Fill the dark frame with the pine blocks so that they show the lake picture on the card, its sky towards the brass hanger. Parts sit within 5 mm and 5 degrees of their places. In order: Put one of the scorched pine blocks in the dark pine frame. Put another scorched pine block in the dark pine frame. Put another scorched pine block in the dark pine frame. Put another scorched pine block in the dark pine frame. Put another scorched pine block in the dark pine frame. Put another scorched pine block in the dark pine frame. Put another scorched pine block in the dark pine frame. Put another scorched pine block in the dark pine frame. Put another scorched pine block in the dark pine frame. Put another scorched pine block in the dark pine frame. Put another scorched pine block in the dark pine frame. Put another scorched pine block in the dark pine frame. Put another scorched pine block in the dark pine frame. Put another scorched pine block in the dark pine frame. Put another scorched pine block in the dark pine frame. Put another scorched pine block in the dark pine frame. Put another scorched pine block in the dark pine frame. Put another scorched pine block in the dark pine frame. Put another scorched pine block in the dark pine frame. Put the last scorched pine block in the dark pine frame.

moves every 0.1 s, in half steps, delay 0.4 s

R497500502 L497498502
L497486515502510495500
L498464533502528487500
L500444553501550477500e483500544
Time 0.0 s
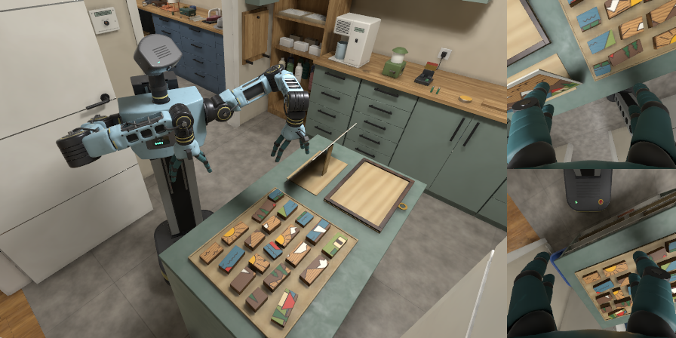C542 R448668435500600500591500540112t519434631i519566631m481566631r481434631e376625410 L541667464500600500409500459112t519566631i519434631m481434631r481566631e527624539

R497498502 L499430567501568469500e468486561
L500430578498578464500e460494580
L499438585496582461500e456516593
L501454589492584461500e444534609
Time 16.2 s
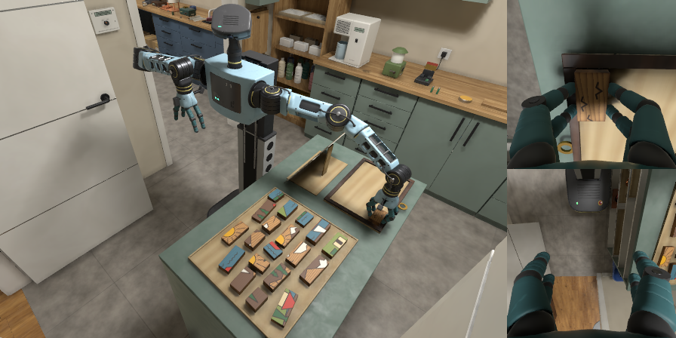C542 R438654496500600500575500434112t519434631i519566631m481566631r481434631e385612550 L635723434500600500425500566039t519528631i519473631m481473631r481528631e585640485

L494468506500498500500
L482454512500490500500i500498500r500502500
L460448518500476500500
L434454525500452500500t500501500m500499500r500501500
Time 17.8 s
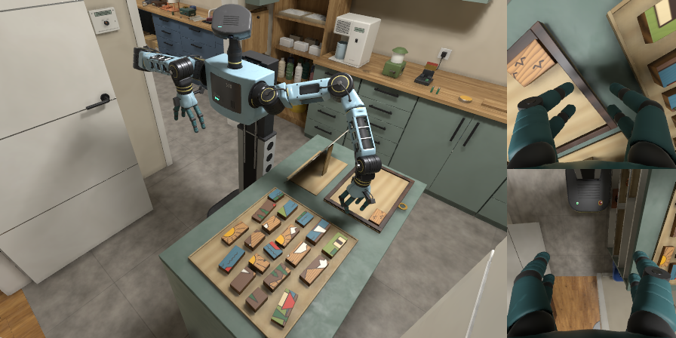C542 R438654495500600500575500434112t519434631i519566631m481566631r481434631e385612550 L605713437500600499405500469048t519532631i519468631m481468631r481532631e585614497

L436498460500404500500
L435498458501404502500
L437498457498404501500e479502459
L436500455498404501500
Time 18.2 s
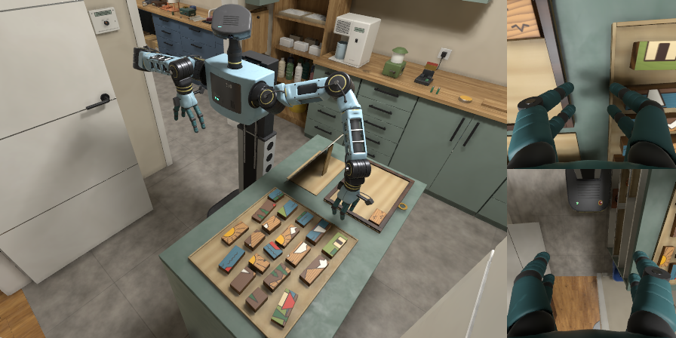C542 R438654495500600500575500434112t519434631i519566631m481566631r481434631e385612550 L594713431500600500433500426048t519532631i519468631m481468631r481532631e582610490

L437498453498404501500
L435498449500404500500
L433498446500404500500
L428498441500404500500
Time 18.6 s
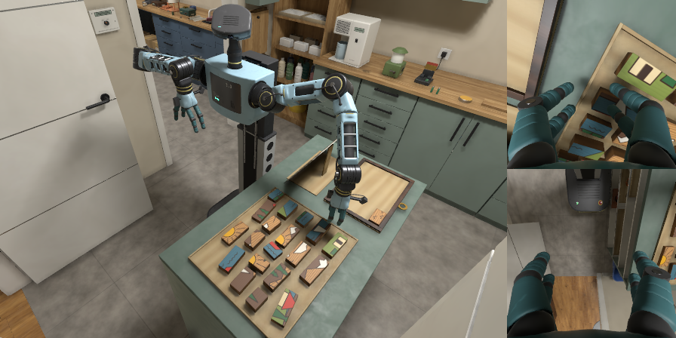C542 R438654495500600500575500434112t519434631i519566631m481566631r481434631e385612550 L585713424500600500479500402048t519532631i519468631m481468631r481532631e578609483

L426498438498406501500
L427498440498414501500
L436498446498428501500
L454498464498452501500
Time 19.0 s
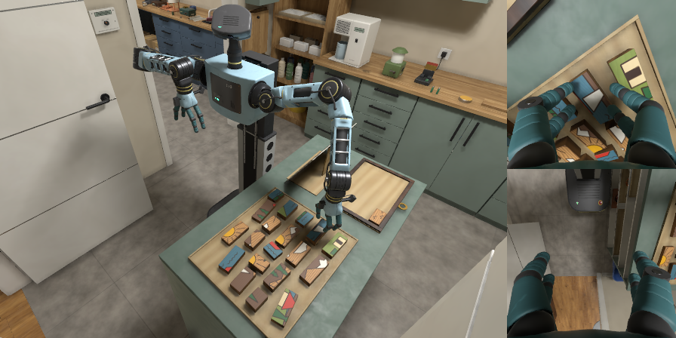C542 R438654495500600500575500434112t519434631i519566631m481566631r481434631e385612550 L574713416501600500530500405048t519532631i519468631m481468631r481532631e574610476

L474498482498474501500
L490498494
hold
L499498503
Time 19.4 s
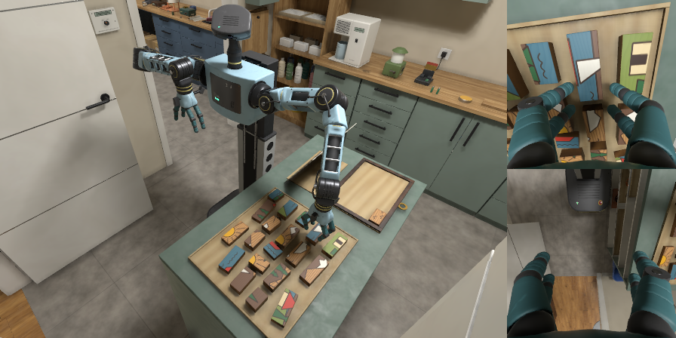C542 R438654495500600500575500434112t519434631i519566631m481566631r481434631e385612550 L564713406500600500568500427048t519532631i519468631m481468631r481532631e570613469

hold
B501500500
B508500500
B521500500
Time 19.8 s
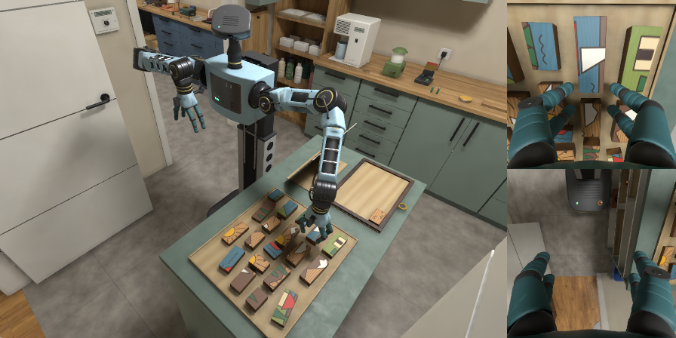C542 R438654495500600500575500434112t519434631i519566631m481566631r481434631e385612550 L562713404500600500574500432048t519532631i519468631m481468631r481532631e569615468

B534499499
B541499499
B541499499
B534499499
B521499499
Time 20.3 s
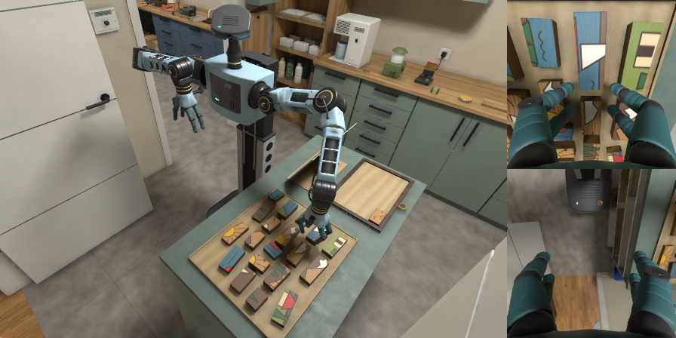C542 R436653494500600500575500434112t519434631i519566631m481566631r481434631e383612547 L560713403500600499574500432048t519532631i519468631m481468631r481532631e567615465

hold
hold
hold
hold
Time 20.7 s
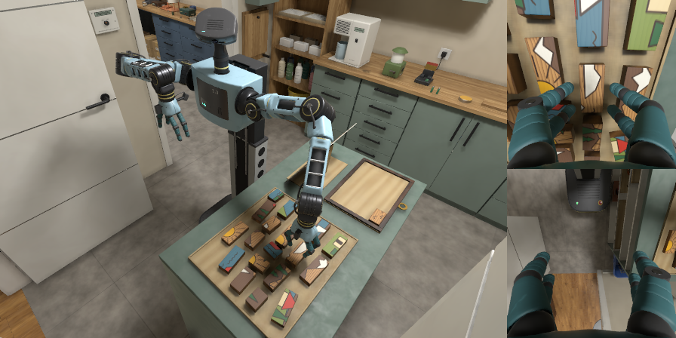C542 R423655480500600501574500433112t519434631i519566631m481566631r481434631e372612536 L547714389501600500573500432048t519532631i519468631m481468631r481532631e556615453

hold
hold
hold
hold
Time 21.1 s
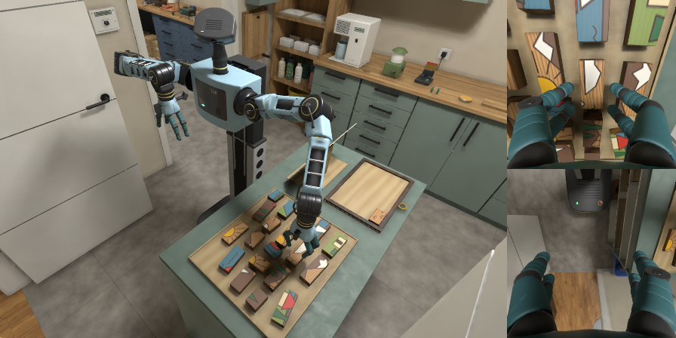C542 R424653481500600500575500433112t519434631i519566631m481566631r481434631e371611535 L547713389500600499573500432048t519532631i519468631m481468631r481532631e555615452

hold
hold
hold
L502530503500498500500t500502500i500497500m500497500r500502500
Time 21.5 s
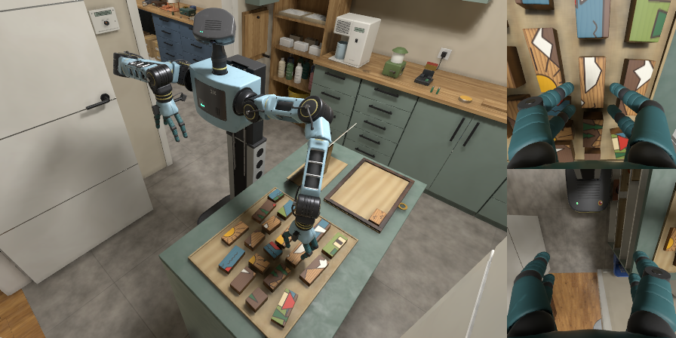C542 R423654480500600500574500433112t519434631i519566631m481566631r481434631e371612535 L546714388500600500573500432048t519532631i519468631m481468631r481532631e555615452

L506558506500496500500
L507566508i500498500r500502500
L506552506500496500500
hold
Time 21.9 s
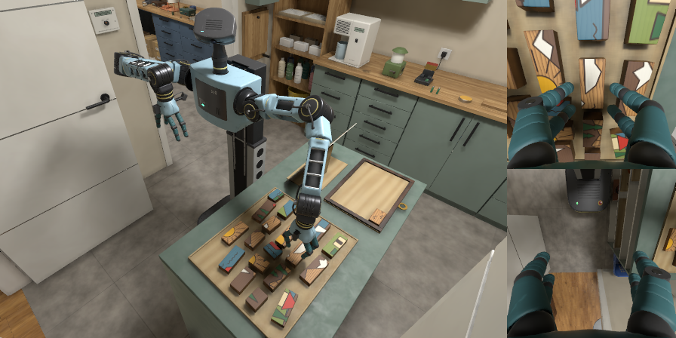C542 R423654480500600500574500433112t519434631i519566631m481566631r481434631e371612535 L546713389500600500573500432048t519532631i519468631m481468631r481532631e555615452

hold
hold
hold
hold
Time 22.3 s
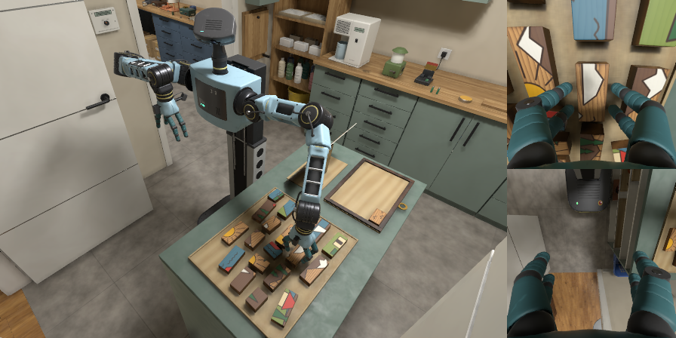C542 R423654480500600500575500433112t519434631i519566631m481566631r481434631e371612535 L547722389500600500574500433052t519534631i519466631m481466631r481534631e555621450

hold
L499500503t500495500i500505500m500505500r500495500
L499500503
Lt500495500i500505500r500495500
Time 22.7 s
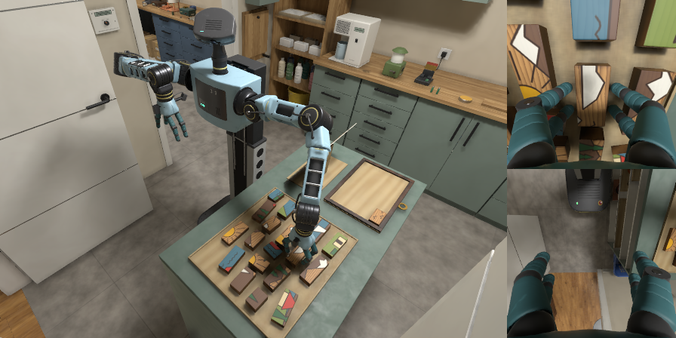C542 R423654480500600500575500433112t519434631i519566631m481566631r481434631e371612535 L547724389500600500575500434052t519534631i519466631m481465631r481534631e555622450

L499496503t500496500i500505500m500505500r500495500
L499492503t500495500i500505500r500495500
L499484503t500500501i500501500m500500501r500499500
L502462503t500497499i500506499m500506499r500494498
L508440502t500493498i500512497m500512497r500488497
L545428495t500490497i500516496m500516496r500484496
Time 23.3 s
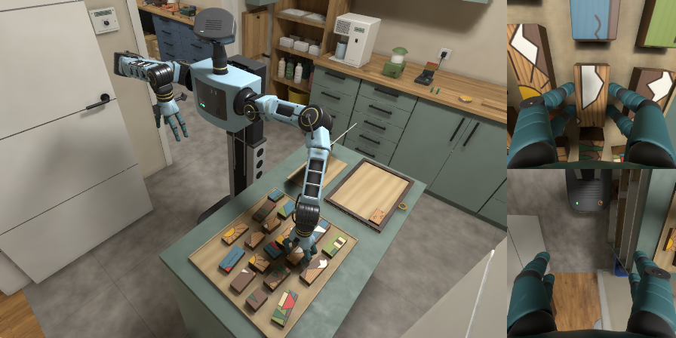C542 R423654480500600500575500433112t519434631i519566631m481566631r481434631e371612535 L547724389500600500575500434042t519529631i519471631m481470631r481529631e555622450

L588430490r500485496
L633450497
L660472512
L669490536
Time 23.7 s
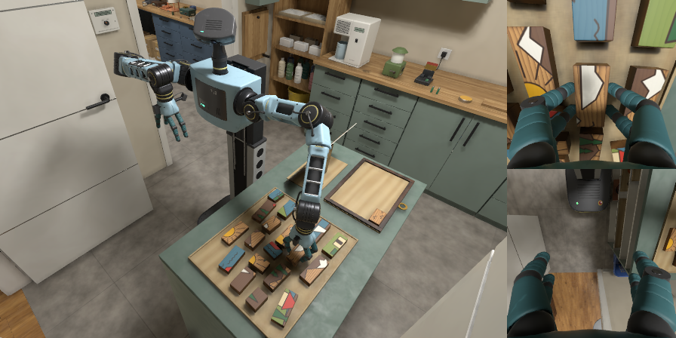C542 R423654480500600500574500433112t519434631i519566631m481566631r481434631e371612535 L548720389500600500575500434040t519528631i519471631m481471631r481528631e555619451

L668496560
L663498579
L659498592
L653498598
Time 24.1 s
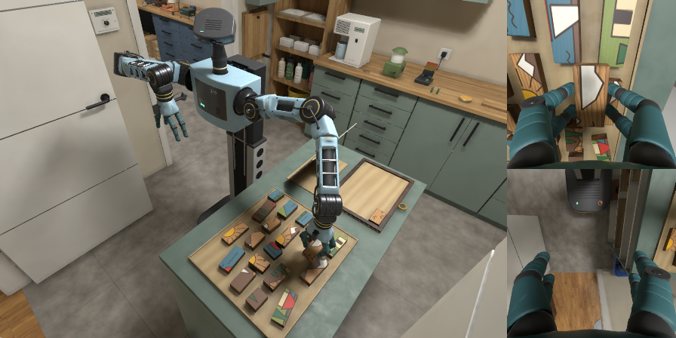C542 R423654480500600500575500433112t519434631i519566631m481566631r481434631e371612535 L564711388499600500575501434039t519527630i519472631m481471631r481527631e557616454

L645500596
L621500581
L593500565
L557498541
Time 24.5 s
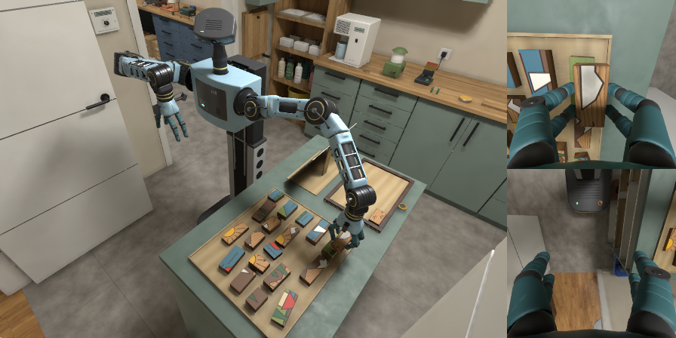C542 R423654480500600500574500433112t519434631i519566631m481566631r481434631e371612535 L590711398499600500575501434039t519527630i519472631m481471631r481527631e561617458

hold
hold
hold
L500498504
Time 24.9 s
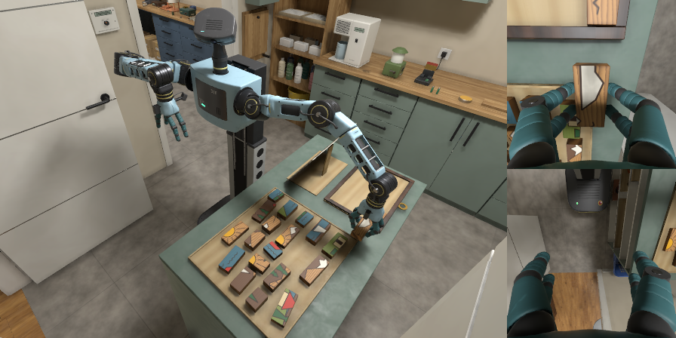C542 R423654480500600500574500433112t519434631i519566631m481566631r481434631e371612535 L610711411499600500575501434039t519527630i519472631m481471631r481527631e564621461

hold
B499500500
B490500500
B475500500
B460501499
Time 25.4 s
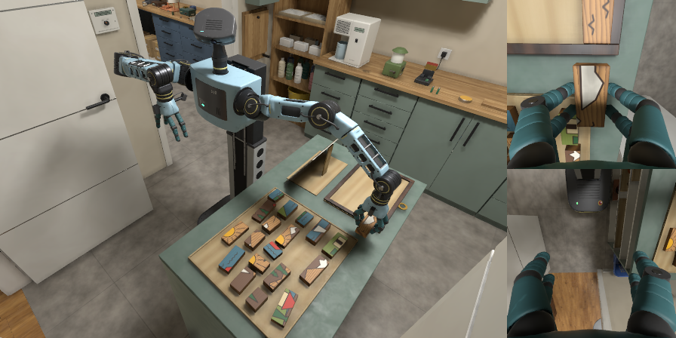C542 R423654480500600500574500433112t519434631i519566631m481566631r481434631e371612535 L614711413500600500575500434039t519527630i519472631m481471631r481527631e565622462

B452501499
B453501500
B462500500
B479500500
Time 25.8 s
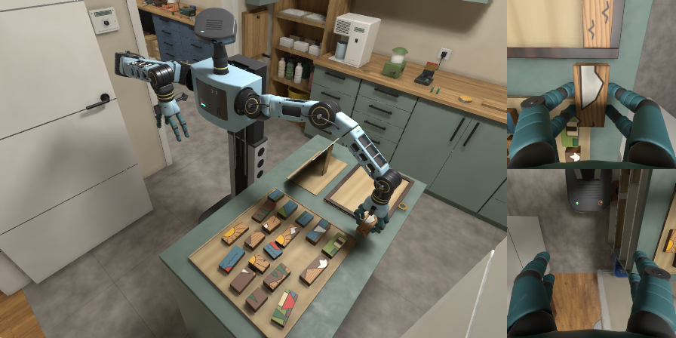C542 R425655482500600501575500433112t519434631i519566631m481566631r481434631e374612538 L616711416500600501575500434039t519527630i519472631m481471631r481527631e568622465

hold
B500500500
B500500500
B498500500
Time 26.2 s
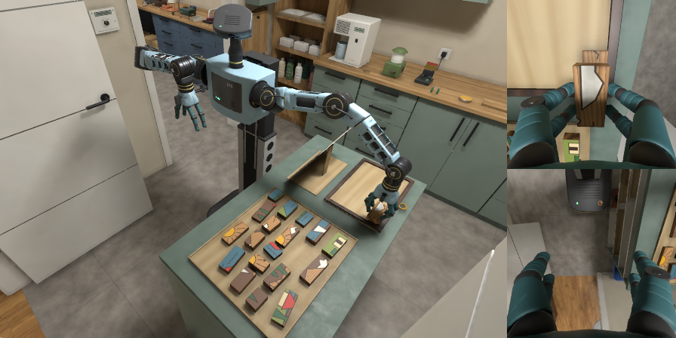C542 R440653498499600500574500433112t519434631i519566631m481566631r481434631e386612552 L631711431499600500575500434039t519527630i519472631m481471631r481527631e580622478

B496500500
B494500500
B493500500
B493500500
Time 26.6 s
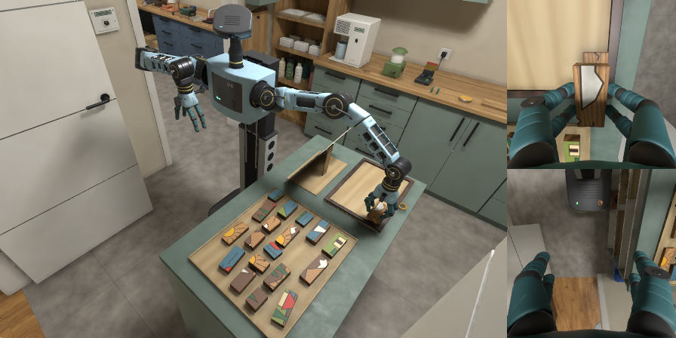C542 R438654497500600501574500433112t519434631i519566631m481566631r481434631e387612553 L629711430500600501575500434039t519527630i519472631m481471631r481527631e581622479

B493500500
B492500500
B491500500
B490500500
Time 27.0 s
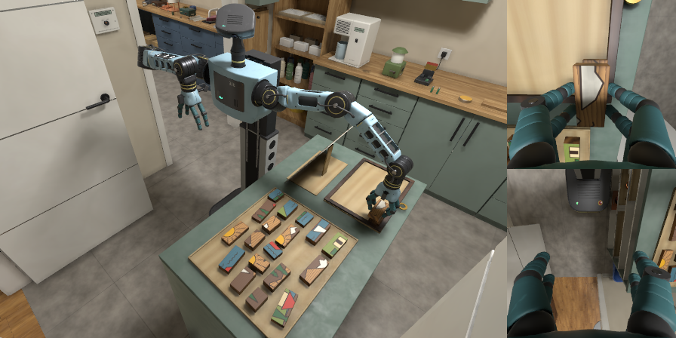C542 R441654500500600500574500433112t519434631i519566631m481566631r481434631e389612555 L632711433500600500575500434039t519527630i519472631m481471631r481527631e582622481

B490501500
B490501500
B489500499
B489500499
